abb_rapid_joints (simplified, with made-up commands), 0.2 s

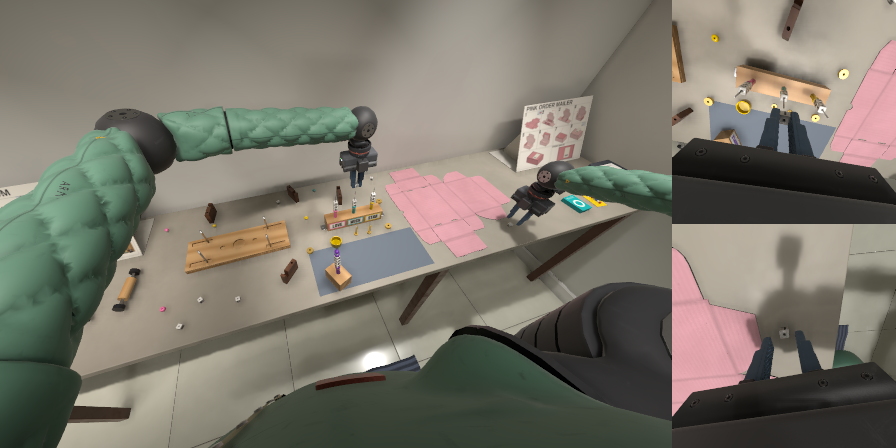R joints 88 98 -114 92 -91 64 -104, 484 -873 44, 0 0 -100, -99 -13 0, 31. L joints 89 1 -97 86 89 -82 85, 702 -283 197, 0 0 -100, 0 -100 0, 13. Torso joints 720. Base. Head -17 49. Camera 136 -34 696, 62 -19 -76, -30 -95 0
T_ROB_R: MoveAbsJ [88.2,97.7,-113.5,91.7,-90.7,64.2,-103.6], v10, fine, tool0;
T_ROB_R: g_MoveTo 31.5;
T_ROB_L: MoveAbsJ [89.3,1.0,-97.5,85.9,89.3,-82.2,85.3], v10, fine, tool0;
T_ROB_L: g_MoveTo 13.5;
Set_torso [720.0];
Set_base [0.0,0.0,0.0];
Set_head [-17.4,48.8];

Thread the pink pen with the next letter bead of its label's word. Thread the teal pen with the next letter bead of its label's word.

T_ROB_R: MoveAbsJ [87.6,97.3,-114.0,91.3,-90.5,63.3,-102.6], v50, fine, tool0;
T_ROB_L: MoveAbsJ [89.3,1.0,-97.5,85.9,89.2,-82.2,85.3], v10, fine, tool0;
T_ROB_L: g_MoveTo 8.6;
